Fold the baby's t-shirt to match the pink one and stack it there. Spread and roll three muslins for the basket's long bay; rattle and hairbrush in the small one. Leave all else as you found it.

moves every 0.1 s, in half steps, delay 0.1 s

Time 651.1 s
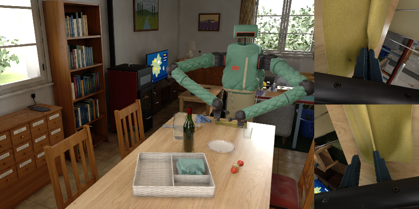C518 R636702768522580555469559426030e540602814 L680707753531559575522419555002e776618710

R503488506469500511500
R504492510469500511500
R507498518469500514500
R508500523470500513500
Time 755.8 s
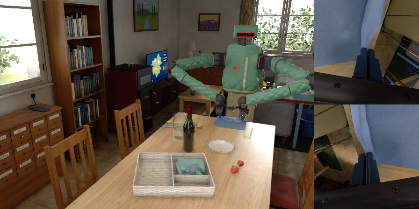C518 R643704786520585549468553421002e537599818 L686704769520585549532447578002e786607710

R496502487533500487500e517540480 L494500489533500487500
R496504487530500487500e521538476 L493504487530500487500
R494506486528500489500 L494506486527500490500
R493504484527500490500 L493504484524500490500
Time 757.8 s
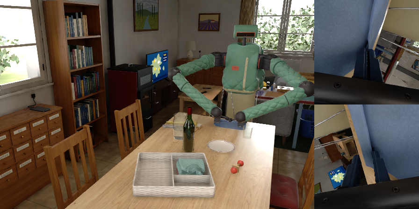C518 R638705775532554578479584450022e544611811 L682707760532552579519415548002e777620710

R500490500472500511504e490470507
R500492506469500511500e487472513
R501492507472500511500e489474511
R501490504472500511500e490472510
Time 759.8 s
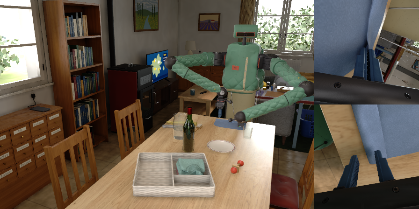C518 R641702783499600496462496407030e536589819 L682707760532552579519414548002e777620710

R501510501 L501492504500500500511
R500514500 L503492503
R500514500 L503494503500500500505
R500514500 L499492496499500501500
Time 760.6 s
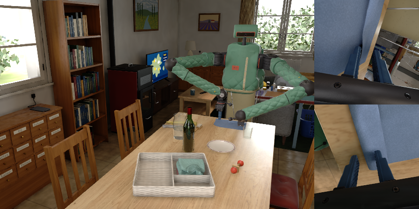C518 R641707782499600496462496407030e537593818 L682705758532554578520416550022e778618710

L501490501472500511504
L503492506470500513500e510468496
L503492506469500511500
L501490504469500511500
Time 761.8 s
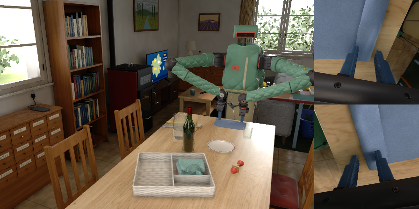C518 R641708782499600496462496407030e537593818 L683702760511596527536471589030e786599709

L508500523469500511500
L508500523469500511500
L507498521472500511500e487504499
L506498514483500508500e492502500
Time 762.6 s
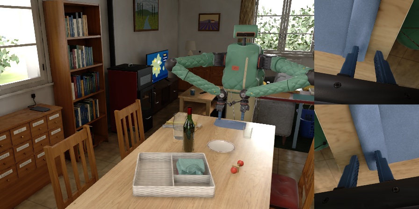C518 R641708782499600496462496407030e537593818 L685703766498600497537503593030e785599709

R501502501 L499522499
R500504500 L499526499
R500504500 L500526497
R500508503 L500520500
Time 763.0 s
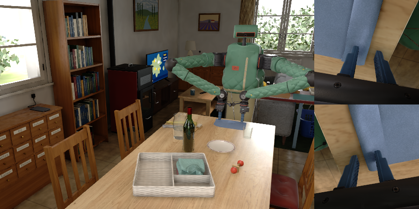C518 R641708782499600496462496407030e537593818 L685707765498600497537503593030e785602709

R500510503500500500496 L500514503501500499496
R500506500 L499506501
R500500497500500500491 L499500499500500500491
R500498497 L499500496
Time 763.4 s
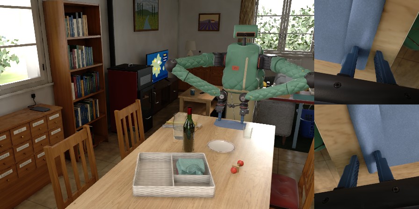C518 R641710782499600497462496407026e537595818 L685710765499600498538502593028e784604709

R499498499500500500496 L499500496500500500496
R497500497 L499500496
R497500497500500500496 L499500499500500500496
R499498496 L497500497
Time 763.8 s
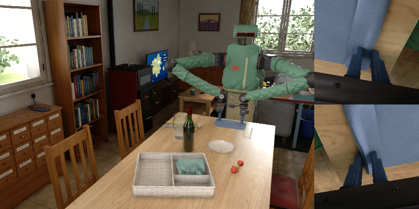C518 R641710781499600497462496407017e537595818 L684710764499600498538503593017e784604709

R500500497500500500496 L499500499500500500496
R500500497e503496494 L500502497
R497498497500500500497 L500502497500500500497
R499500496 L499502496
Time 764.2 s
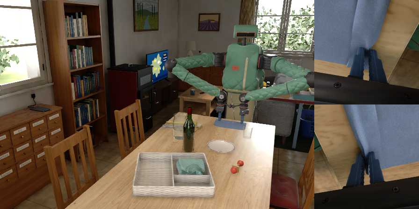C518 R641710780499600497462497407010e537594817 L684710763499600498537502593010e784603709

R500500497500500500495 L497502497
R500500497 L499502496
R497500497
R499498499 L500500497
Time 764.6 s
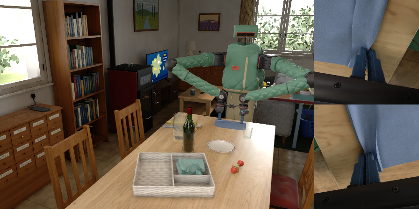C518 R640710779499600497462497407002e538594817 L683710762499600498537502593006e784603709

L500498500
R501492504 L501494504
R503488508 L504490507
R503490506 L503490506499500501495
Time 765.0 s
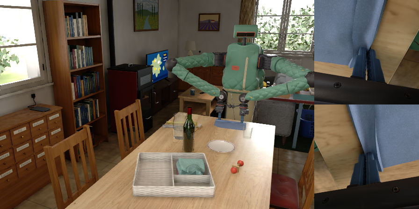C518 R640710779499600497462497407002e537593817 L683710762499600498537502593005e784603709

R501494504 L501494504
hold
hold
hold
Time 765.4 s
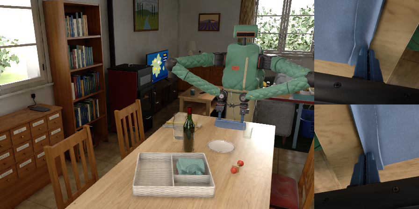C518 R640709780499600497462497407002e537593818 L684709762498600497537503593002e785603709

hold
R510490524503500500500 L511490525503500497500
R517484545508500497500 L518484544507500496500e496496499
R513482533514500494500 L513482530511500494500
R501486504518500493500 L501484504518500493500
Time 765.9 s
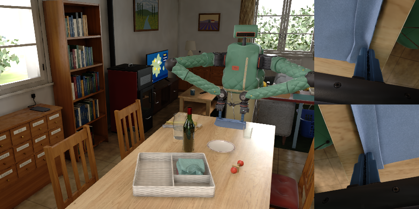C518 R642707785500600501462501407002e537593818 L686707768500600501538499593002e785602709

R494486489523500492500 L496486490523500492500
R494486486524500490500e503488497 L494488486523500492500e501496501
R494488486525500489500e503492494 L494490486525500489500e499496499
R496492487528500489500 L494492486530500487500e493500499
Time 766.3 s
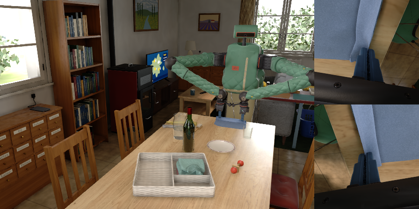C518 R641704783507598517463518409002e537590818 L685705765507598517537482591002e786600709

R494494486528500489500 L494494486530500487500
R494496486530500487500 L494496486530500487500
R493498487533500487500 L494496486531500489500
R493500487533500487500 L496500487531500489500
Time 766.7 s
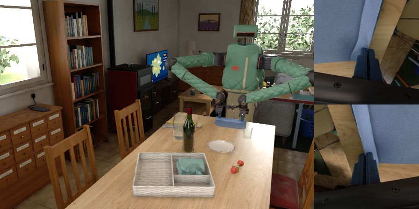C518 R640704779516591538466541415002e538592817 L683704762516591538534459584002e785601709

R496502487533500487500 L496502487533500487500
R496502487531500489500e520536475 L494502489531500486500
R496502490528500489500e521532473 L494502489530500487500
R496502490525500489500 L496502490527500490500e472532500
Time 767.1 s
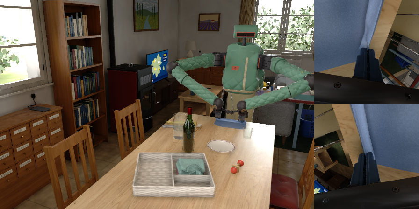C518 R639704776523578558471563428002e540599814 L682705759524578558529437572002e783607709

R496504490525500489500 L496504490527500490500e469530500
R496504490527500490500 L496504490524500490500
R494508492523500492500 L496508490521500490500
R496508490517500492500 L496508490518500493500
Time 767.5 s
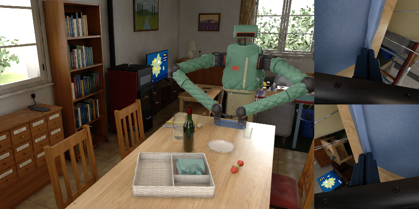C518 R638706774529563572476578442002e543605810 L681706756529563572524423559002e778613709

R497504494510500496500
hold
R500498503
hold
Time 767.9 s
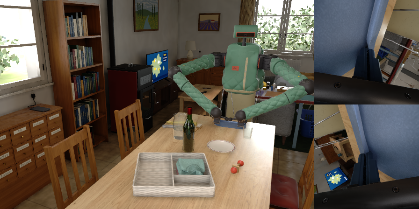C518 R637707772531557576479582447002e545609809 L681707755530558576522418553002e776616709

L500498500501500499500
R500498500
hold
R500500500 L500498503
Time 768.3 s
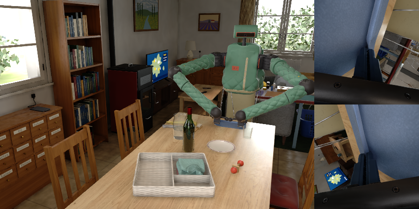C518 R637707772531557576478582447002e545609809 L681707755530557576522418553002e776616709

hold
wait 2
R500496503500500500510
R500494503500500500511
R501492504
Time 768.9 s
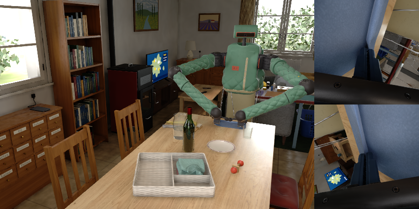C518 R637707772531557576478582447002e545609809 L680707755530557576522418553002e776616709

R501494501499500501505
R499492496
R494492489496500501504
R492490483487500504500
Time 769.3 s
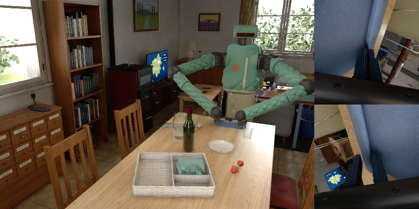C518 R637706772531558576478582446018e545608809 L680707755530557576522418553002e776616709

R493488484480500508503
R499486493473500510500e494470503
R501486501469500511500e490460507
R503486506467500513500e487464513
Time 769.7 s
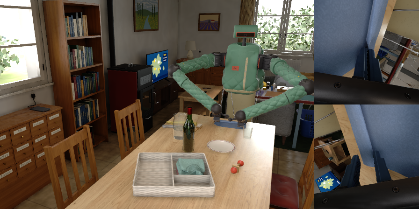C518 R636705769528567569475575438025e543603810 L680707755530557576522418553002e776616709

R503486506466500514505e490468513
R501484504466500514500e490464510
R500486506466500514500e492464508
R504496513469500514500e494478508
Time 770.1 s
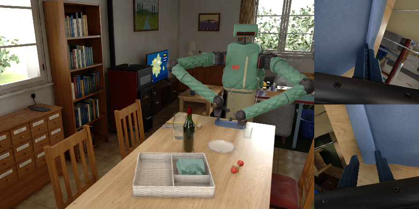C518 R636701769519586548468551421030e540593813 L680707755530557576522418553002e776616709

R507494516470500513500e497474506
R507502521470500513500e497482506 Le489504500
R507498521469500511500e496482507 L501496501500500500510
R510500521469500511500e499484501 L500496503499500501507
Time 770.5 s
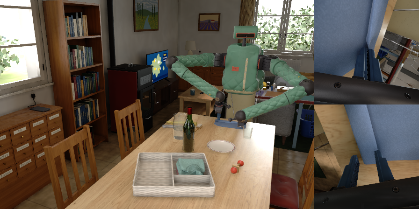C518 R637702772510596527464529411030e538587816 L681707755530557576522418553002e776617709

R510504521470500513500 L503500506499500499510
R507498518470500513500 L501494501
R507498518472500511500 L501494501500500500511
R504506513482500507500 L497492494499500501500
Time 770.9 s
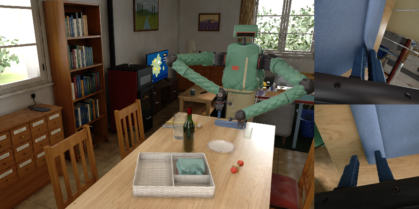C518 R639702776502600505462505408030e538584817 L681707755531557576521418553010e776616709

R503514506 L494492489494500503504
R501516501 L492490483489500506500
R501514501 L493488484482500507500
R500508503 L497486492473500510500
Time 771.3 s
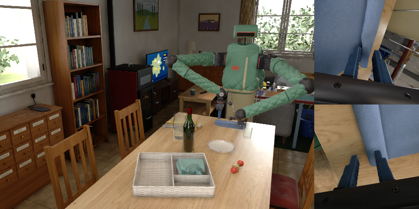C518 R639705777499600497462496407030e538586816 L680705753529561574523421557022e776614709

L501484501467500513505
L503486506466500514500e514462497
L503486506466500514503e511460497
R501498501 L501484504467500513500
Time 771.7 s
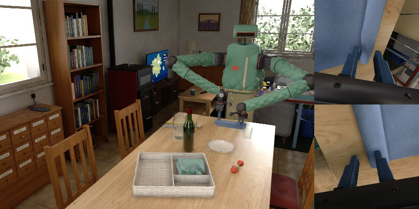C518 R639706778499600497462497407030e538587816 L679703752524576561528435570027e780606708

L503486506467500513500
L506492511467500513500
L506498517467500513500
L507500521470500513500
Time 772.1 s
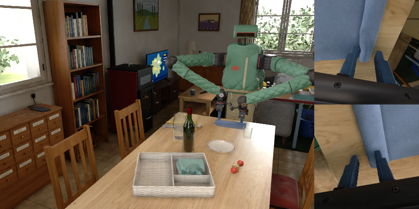C518 R639706778499600497462497407030e538587816 L680701753515591537534460585030e784598708

L508500520470500513500e500484500
L508500520469500511500
L507500521469500511500
L508500520470500513500
